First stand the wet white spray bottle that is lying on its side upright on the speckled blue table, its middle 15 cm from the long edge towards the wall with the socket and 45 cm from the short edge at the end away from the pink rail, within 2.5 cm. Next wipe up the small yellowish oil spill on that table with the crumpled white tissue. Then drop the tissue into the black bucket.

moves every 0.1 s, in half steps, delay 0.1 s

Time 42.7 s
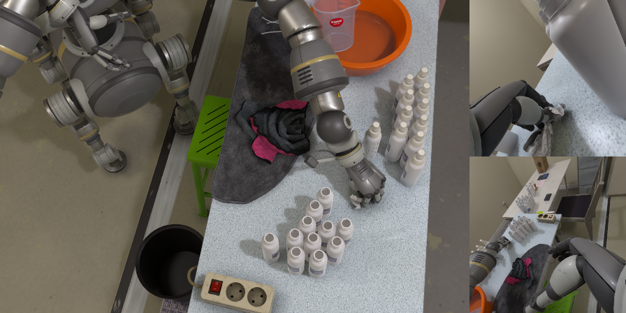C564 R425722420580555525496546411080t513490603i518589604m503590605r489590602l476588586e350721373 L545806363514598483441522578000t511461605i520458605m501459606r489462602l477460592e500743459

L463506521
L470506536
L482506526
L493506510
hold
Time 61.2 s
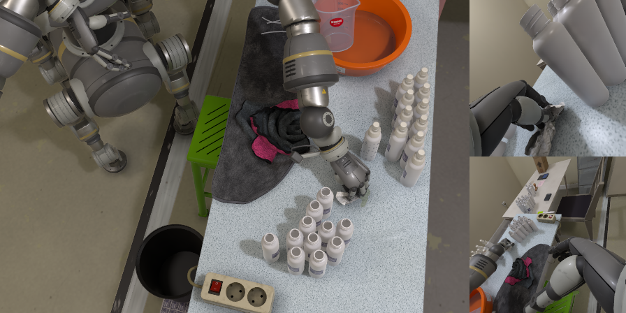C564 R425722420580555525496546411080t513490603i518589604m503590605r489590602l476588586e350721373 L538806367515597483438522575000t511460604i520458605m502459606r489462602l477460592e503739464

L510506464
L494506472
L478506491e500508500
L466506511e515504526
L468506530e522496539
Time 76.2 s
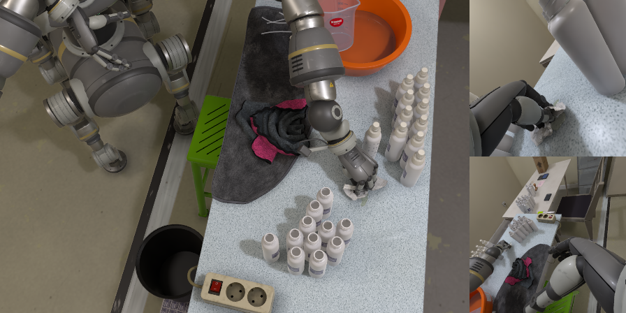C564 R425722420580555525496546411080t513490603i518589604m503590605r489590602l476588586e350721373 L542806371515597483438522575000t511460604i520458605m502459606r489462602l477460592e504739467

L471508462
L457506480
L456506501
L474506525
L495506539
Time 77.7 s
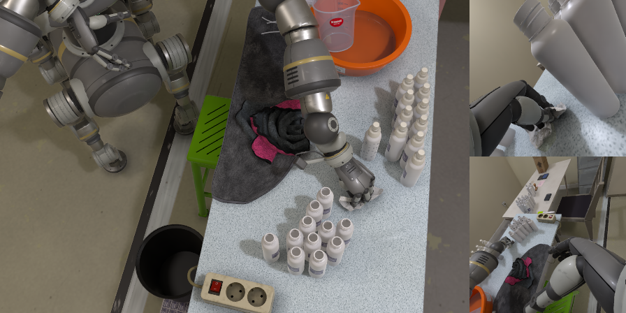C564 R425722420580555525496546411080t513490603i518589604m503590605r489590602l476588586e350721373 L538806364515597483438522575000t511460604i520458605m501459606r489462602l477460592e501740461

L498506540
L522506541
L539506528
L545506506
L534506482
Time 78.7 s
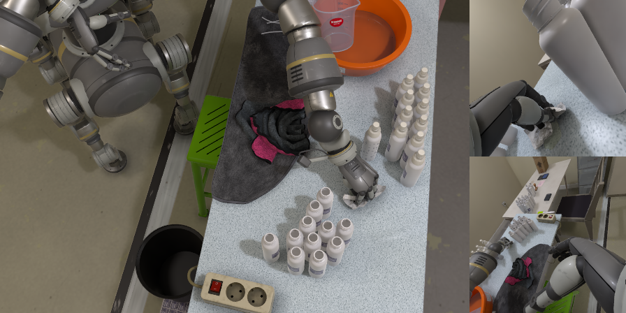C564 R425722420580555525496546411080t513490603i518589604m503590605r489590602l476588586e351721373 L540806364515597483438522575000t511460604i520458605m501459606r489462602l477460592e501741461

L476506528
L495504539
L503496530
L505486509
L515476491
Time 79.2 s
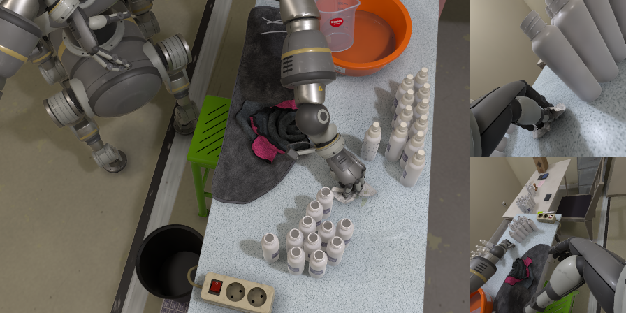C564 R425722420580555525496546411080t513490603i518589604m503590605r489590602l476588586e350721373 L535806370515597483438522575000t511460604i520458605m501459606r489462602l477460592e504739468

L529474482
L539478475
L544480471
L539484475
L531488481
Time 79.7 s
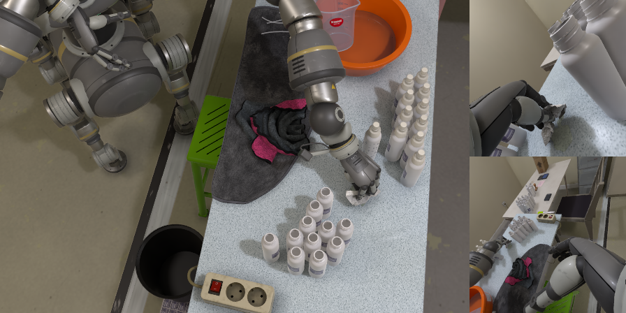C564 R425722420580555525496546411080t513490603i518589604m503590605r489590602l476588586e351721373 L543799365514598483438522576000t511460604i520458605m501459606r489462602l477460592e502737463

L517494489
hold
hold
hold
hold
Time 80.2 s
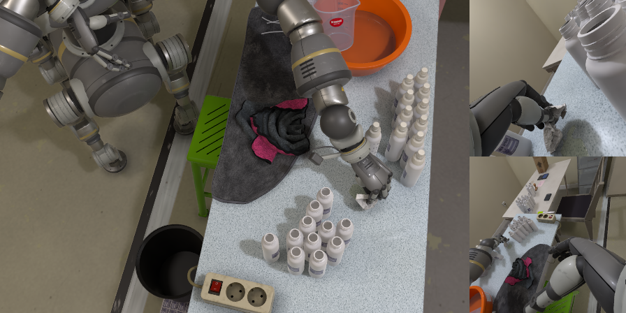C564 R425722420580555525496546411080t513490603i518589604m503590605r489590602l476588586e351721373 L547798363515598483438522575000t511460604i520458605m501459606r489462602l477460592e500739459

hold
hold
hold
hold
L491508505
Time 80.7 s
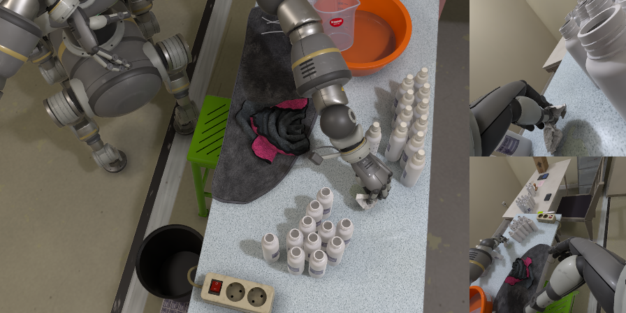C564 R425722420580555525496546411080t513490603i518589604m503590605r489590602l476588586e350721373 L547798363515597483438522575000t511460604i520458605m501459606r489462602l477460592e500739459

L480516510
L475522514
L472524516
L473522518
L476518518
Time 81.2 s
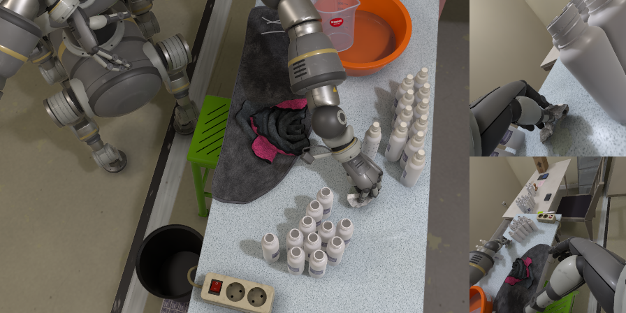C564 R425722420580555525496546411080t513490603i518589604m503590605r489590602l476588586e350721373 L542802365515597483438522575000t511460604i520458605m501459606r489462602l477460592e502738462

L478514517
L481512517
L482512516
L489510516
L517506509
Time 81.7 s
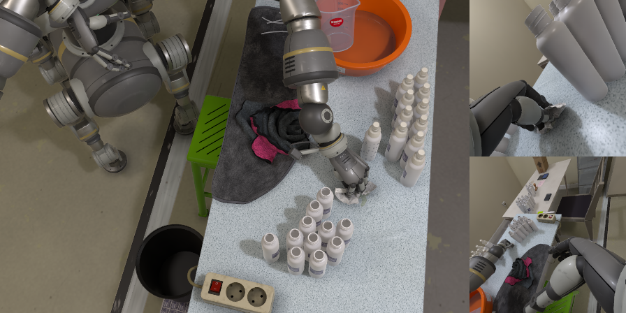C564 R425722420580555525496546411080t513490603i518589604m503590605r489590602l476588586e350721373 L537806370515597483438522575000t511460604i520458605m501459606r489462602l477460592e504738468

L544506499
L540506474
L516506452
L480506455
L455506474e493510488
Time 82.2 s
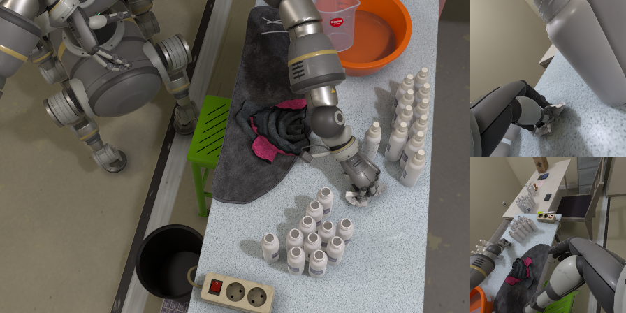C564 R425722420580555525496546411080t513490603i518589604m503590605r489590602l476588586e350721373 L543806368515597483438522575000t511460604i520458605m501459606r489462602l477460592e502740462

L452506507e512510526
L468506537
L504506548
L535506539
L547506509
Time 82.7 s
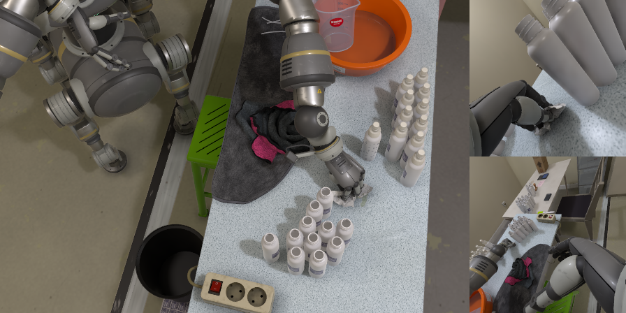C564 R425722420580555525496546411080t513490603i518589604m503590605r489590602l476588586e350721373 L535806369515597483438523575000t511460604i520458606m501459606r489462602l477460592e504740468

L545506476
L512506453
L479506453
L456506476
L449506506
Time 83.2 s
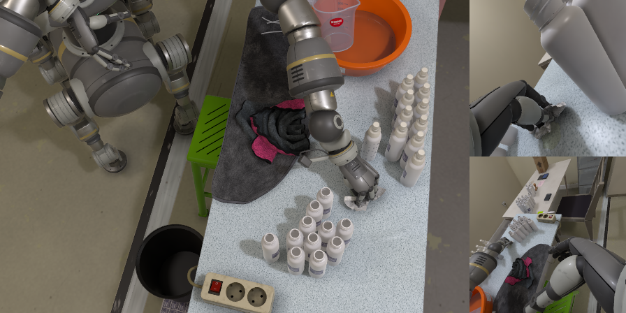C564 R425722420580555525496546411080t513490603i518589604m503590605r489590602l476588586e350721373 L541806364515597483438522575000t511460604i520458605m501459606r489462602l477460592e501741461

L471506538
L502506552
L535506536
L552506508
L539506475
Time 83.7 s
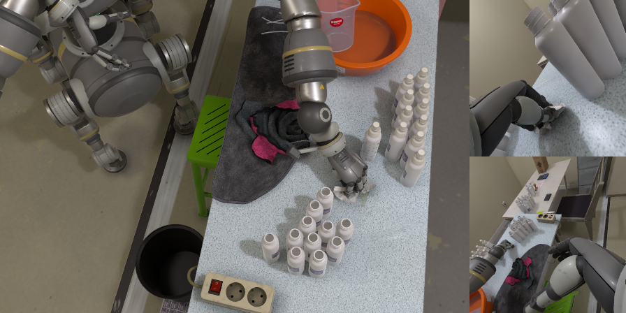C564 R425722420580555525496546411080t513490603i518589604m503590605r489590602l476588586e350721373 L538806371515597483438523575000t511460604i520458605m501459606r489462602l477460592e505739468

L515506453
L480506455
L452506474
L450506508
L468506537
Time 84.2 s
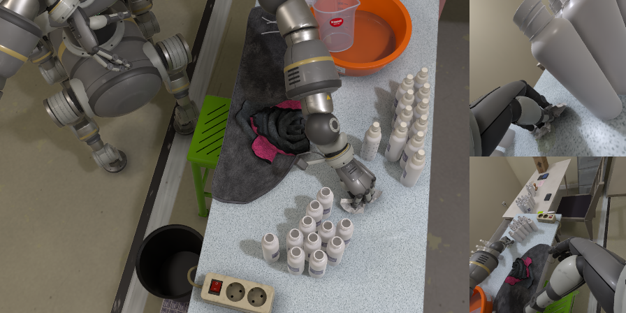C564 R425722420580555525496546411080t513490603i518589604m503590605r489590602l476588586e350721373 L538806363515597483438522575000t511460604i520458605m501459606r489462602l477460592e501740460

L505506549
L535506539
L548506506
L543506474
L512506453
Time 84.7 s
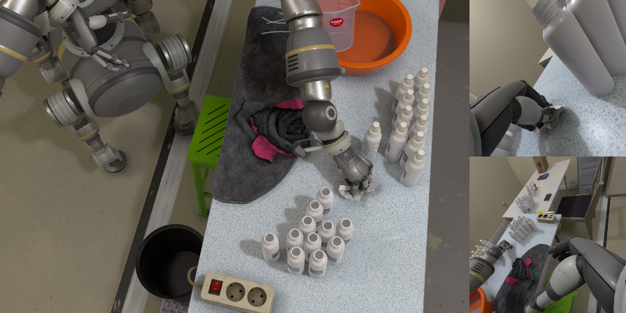C564 R425722420580555525496546411080t513490603i518589604m503590605r489590602l476588586e350721373 L540806371515597483438522575000t511460604i520458605m501459606r489462602l477460592e504739467

L479506453
L455506477
L449506509
L472506539
L503506550
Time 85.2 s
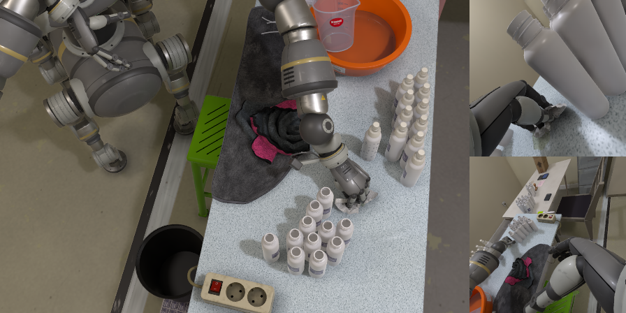C564 R425722420580555525496546411080t513490603i518589604m503590605r489590602l476588586e350721373 L536806365515597483438522575000t511460604i520458605m501459606r489462602l477460592e501738462

L534504534
L551504511
L537504499
hold
hold
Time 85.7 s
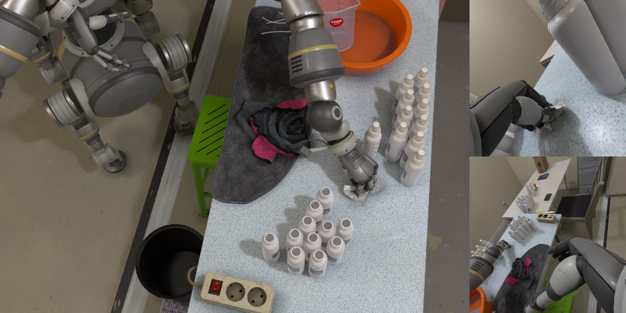C564 R425722420580555525496546411080t513490603i518589604m503590605r489590602l476588586e350721373 L542806371515597483438522575000t511460604i520458605m501459606r489462602l477460592e504738467

hold
hold
hold
L502506473
L499506450
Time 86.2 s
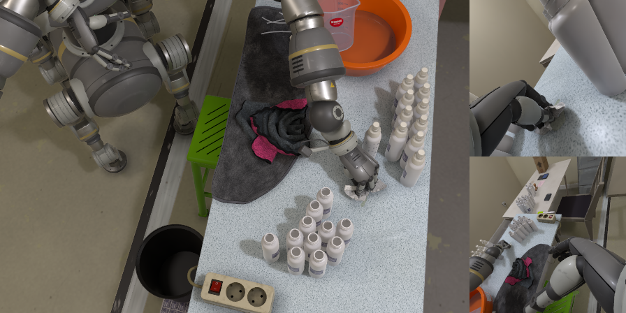C564 R425722420580555525496546411080t513490603i518589604m503590605r489590602l476588586e350721373 L542806371515597483438522575000t511460604i520458605m501459606r489462602l477460592e504738467

L473506452e482518463
L452506477e499516496
L453506511e514504527
L469506539
L505506546
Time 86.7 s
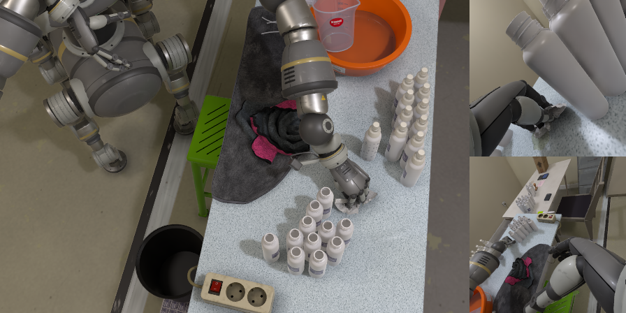C564 R425722420580555525496546411080t513490603i518589604m503590605r489590602l476588586e350721373 L536806364515597483438522575000t511460604i520458606m501459606r489462602l477460592e502741463

L536506538
L548504506
L543504474
L509506453
L476506453
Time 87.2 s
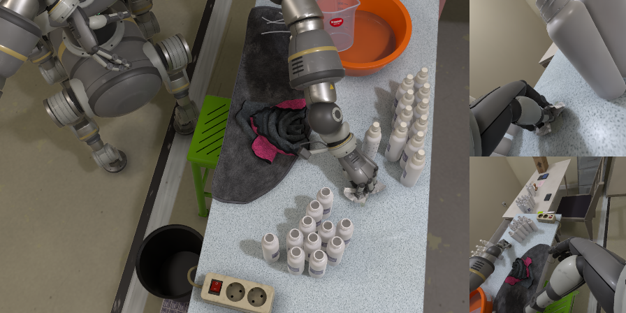C564 R425722420580555525496546411080t513490603i518589604m503590605r489590602l476588586e350721373 L543806369515597483438522575000t511460604i520458605m501459606r489462602l477460592e503740465

L454506480
L450506511
L472506539
R500500500 L505506552
L537506535
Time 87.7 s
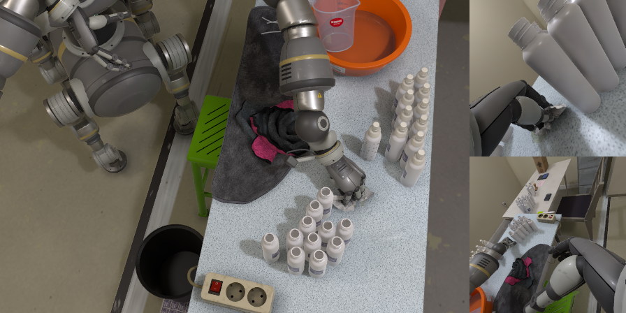C564 R425722420580555525496546411080t513490603i518589604m503590605r489590602l476588586e350721373 L535806367515597483438523576000t511460604i520458605m501459606r489462602l477460592e503739465

L552506505
L536506472
L509506453
L476506458
L453506478
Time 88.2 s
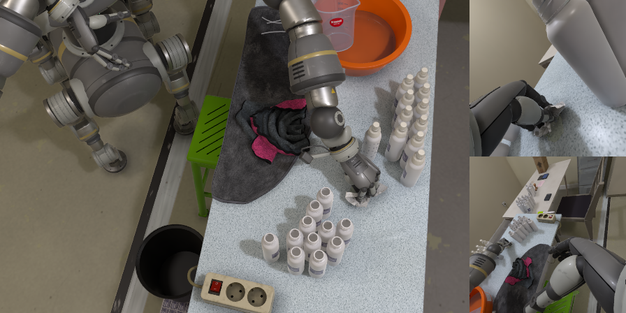C564 R425722420580555525496546411080t513490603i518589604m503590605r489590602l476588586e350721373 L543806366515597483438522575000t511460604i520458605m501459606r489462602l477460592e502740462

L453506511
L470506540
L507506548
L538506536
L548506503
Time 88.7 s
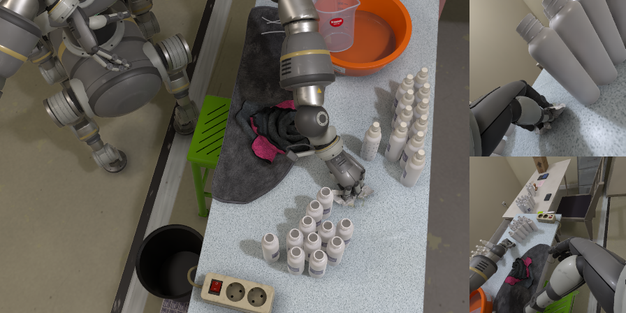C564 R425722420580555525496546411080t513490603i518589604m503590605r489590602l476588586e350721373 L535806368515597483438523575000t511460604i520458605m501459606r489462602l477460592e504738467

L541506471
L507506454
L476506455
L453506481
L449506512
